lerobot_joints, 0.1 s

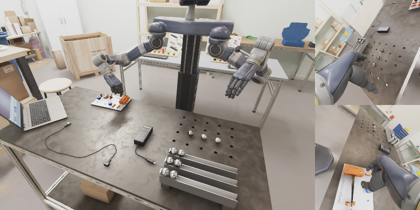R joints 71 60 -67 82 92 -94 -67, 449 -324 85, -1 1 -100, 27 96 1, 23, tips 15 21 125, 15 73 125, 6 44 74, -10 40 66, -22 40 59. L joints 81 69 -47 106 87 -99 -13, 402 357 243, 0 0 -100, -87 49 0, 96, tips 15 12 123, 21 -106 124, 4 -106 125, -13 -107 122, -28 -104 102. Torso joints 684. Base. Camera 1225 306 645, -76 -34 -56, -41 91 1
{"right_j1.pos": 70.6, "right_j2.pos": 60.4, "right_j3.pos": -66.7, "right_j4.pos": 82.2, "right_j5.pos": 92.1, "right_j6.pos": -93.8, "right_j7.pos": -67.2, "right_grip.pos": 24, "right_thumb_x.pos": 14.9, "right_thumb_y.pos": 20.7, "right_thumb_z.pos": 124.7, "right_index_x.pos": 15.2, "right_index_y.pos": 73.3, "right_index_z.pos": 125.3, "right_middle_x.pos": 6.0, "right_middle_y.pos": 43.6, "right_middle_z.pos": 74.1, "right_ring_x.pos": -9.8, "right_ring_y.pos": 40.2, "right_ring_z.pos": 65.7, "right_little_x.pos": -21.5, "right_little_y.pos": 39.5, "right_little_z.pos": 59.1, "left_j1.pos": 81.5, "left_j2.pos": 69.1, "left_j3.pos": -47.4, "left_j4.pos": 106.4, "left_j5.pos": 87.3, "left_j6.pos": -99.1, "left_j7.pos": -13.0, "left_grip.pos": 100, "left_thumb_x.pos": 15.0, "left_thumb_y.pos": 12.0, "left_thumb_z.pos": 123.1, "left_index_x.pos": 21.1, "left_index_y.pos": -105.7, "left_index_z.pos": 124.2, "left_middle_x.pos": 4.0, "left_middle_y.pos": -106.2, "left_middle_z.pos": 125.3, "left_ring_x.pos": -12.6, "left_ring_y.pos": -106.9, "left_ring_z.pos": 121.5, "left_little_x.pos": -28.1, "left_little_y.pos": -104.4, "left_little_z.pos": 102.2, "t1.pos": 684.0, "forward.pos": 0.0, "left.pos": 0.0, "turn_left.pos": 0.0}

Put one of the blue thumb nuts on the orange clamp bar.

{"right_j1.pos": 72.8, "right_j2.pos": 59.1, "right_j3.pos": -66.7, "right_j4.pos": 83.4, "right_j5.pos": 87.6, "right_j6.pos": -86.3, "right_j7.pos": -56.6, "right_grip.pos": 24, "right_thumb_x.pos": 14.9, "right_thumb_y.pos": 20.7, "right_thumb_z.pos": 124.8, "right_index_x.pos": 15.3, "right_index_y.pos": 73.7, "right_index_z.pos": 125.2, "right_middle_x.pos": 6.0, "right_middle_y.pos": 43.7, "right_middle_z.pos": 74.4, "right_ring_x.pos": -9.9, "right_ring_y.pos": 40.0, "right_ring_z.pos": 65.3, "right_little_x.pos": -21.3, "right_little_y.pos": 39.5, "right_little_z.pos": 59.2, "left_j1.pos": 81.5, "left_j2.pos": 68.9, "left_j3.pos": -47.5, "left_j4.pos": 106.5, "left_j5.pos": 87.2, "left_j6.pos": -99.1, "left_j7.pos": -13.1, "left_grip.pos": 100, "left_thumb_x.pos": 15.0, "left_thumb_y.pos": 11.9, "left_thumb_z.pos": 123.1, "left_index_x.pos": 21.1, "left_index_y.pos": -105.6, "left_index_z.pos": 124.2, "left_middle_x.pos": 4.0, "left_middle_y.pos": -106.2, "left_middle_z.pos": 125.3, "left_ring_x.pos": -12.6, "left_ring_y.pos": -106.9, "left_ring_z.pos": 121.5, "left_little_x.pos": -28.1, "left_little_y.pos": -104.4, "left_little_z.pos": 102.2, "t1.pos": 685.2, "forward.pos": 0.1, "left.pos": -0.1, "turn_left.pos": 0.0}
